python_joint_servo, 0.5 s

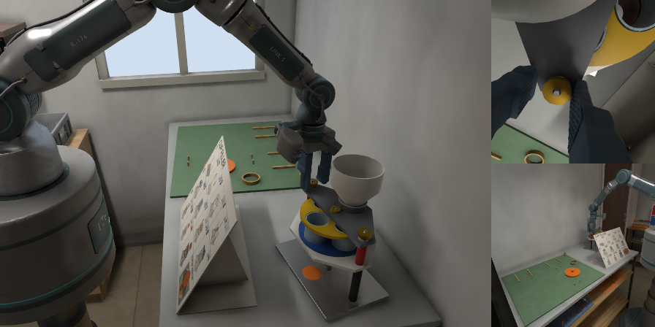R joints -3 54 80 0 45 -105, 680 38 219, 0 0 -100, -95 -31 0, 39. Torso joints 371. Base. Camera 416 -740 733, 12 87 -49, 99 -14 -1
arm.servo_j([-0.058, 0.942, 1.402, 0.003, 0.794, -1.828])
arm.gripper.move(0.039)
torso.move(0.371)
base.move(0.000, 0.000, 0.000)

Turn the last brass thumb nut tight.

arm.servo_j([-0.046, 0.960, 1.365, -0.002, 0.815, -2.551])
